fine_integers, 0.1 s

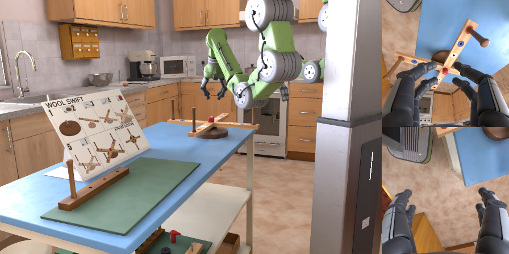R 454 -264 978, 1 3 -100, 97 23 2, 126, tips 18 -74 147, 18 74 147, -18 74 147, -18 -74 147. L 471 105 1026, 30 -17 -94, 62 79 5, 31, tips 18 24 147, 18 -24 146, -18 -23 146, -18 23 146. Base. Camera -626 1009 1209, 80 -56 -22, -58 -81 -3
45406,-26426,97842,-19389,-24611,-490,12610,1842,-7383,14668,1842,7365,14673,-1842,7365,14673,-1842,-7365,14673,47086,10457,102607,9235,26302,-920,3150,1835,2368,14668,1842,-2382,14634,-1842,-2287,14614,-1842,2331,14626,0,0,0

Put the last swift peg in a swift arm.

45410,-26432,97843,-19396,-24621,-469,12610,1842,-7381,14669,1842,7362,14674,-1842,7362,14675,-1842,-7362,14675,47598,15342,102992,7030,26959,-85,3171,1834,2376,14667,1842,-2372,14639,-1842,-2295,14608,-1842,2319,14608,9,-10,-2
